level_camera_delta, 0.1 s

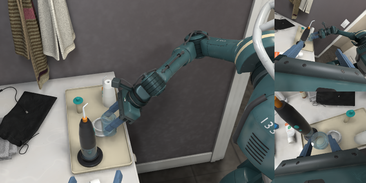R -84 899 757, -67 74 -7, -11 0 99, 51. L -92 748 447, 15 22 96, 94 -35 -7, 110. Base. Camera 1012, 1 71 70, 100 -1 0

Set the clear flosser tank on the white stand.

R476505540500514500496 L500500500 B500500500
